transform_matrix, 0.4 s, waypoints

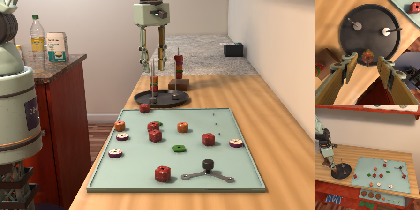R 633 55 1013, 1 0 -100, -85 -53 -1, 54. Base. Camera 745 -1412 1308, -7 95 -30, 100 6 -3
matrix: 0.532 -0.847 0.008 0.633 -0.847 -0.532 -0.002 0.055 0.006 -0.006 -1.000 1.013; gripper: 0.054
base: 0.000 0.000 0.000

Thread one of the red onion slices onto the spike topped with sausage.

matrix: 0.640 -0.769 -0.002 0.629 -0.769 -0.640 -0.003 0.028 0.001 0.004 -1.000 1.094
